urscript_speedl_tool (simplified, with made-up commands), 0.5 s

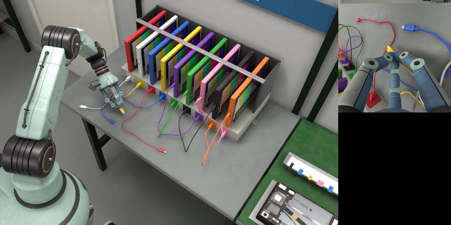R -230 1157 948, 41 68 -60, -37 73 57, 0, tips 0 -6 149, 6 3 149, -6 4 149. Base. Camera 1205, -1 79 62, 100 1 0

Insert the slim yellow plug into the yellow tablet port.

speedl(in_tool([-0.001, -0.028, 0.025, 0.05, 0.01, -0.02]), a=5)
rq_move(244)
set_thumb([0.000, 0.000, 0.000])
set_index([0.000, 0.000, 0.000])
set_middle([0.000, 0.000, 0.000])
set_base([0.000, 0.000, 0.000])
